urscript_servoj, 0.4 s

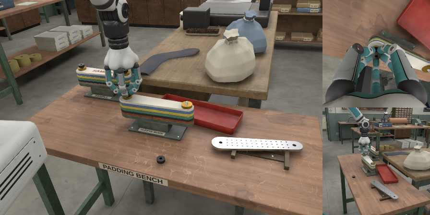R joints 12 39 101 0 40 123, 592 -110 934, 0 0 -100, -70 -71 0, 18, tips 0 -17 145, 17 -6 146, 10 13 146, -10 13 146, -16 -4 145. Torso joints 753. Base. Camera -136 -369 1333, 83 17 -53, 16 -99 -6
servoj([0.2033, 0.6759, 1.7654, -0.0071, 0.6990, 2.1496])
rq_move(226)
set_thumb([0.000, -0.017, 0.145])
set_index([0.017, -0.006, 0.146])
set_middle([0.010, 0.013, 0.146])
set_ring([-0.010, 0.013, 0.146])
set_little([-0.016, -0.004, 0.145])
set_torso([0.753])
set_base([0.000, 0.000, 0.0000])

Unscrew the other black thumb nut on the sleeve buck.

servoj([0.2035, 0.6732, 1.7673, -0.0040, 0.6993, 1.3079])
rq_move(251)
set_thumb([0.000, 0.001, 0.134])
set_index([-0.010, 0.003, 0.127])
set_middle([-0.006, -0.008, 0.127])
set_ring([0.007, -0.008, 0.128])
set_little([0.008, 0.002, 0.128])
set_base([0.000, 0.000, 0.0002])
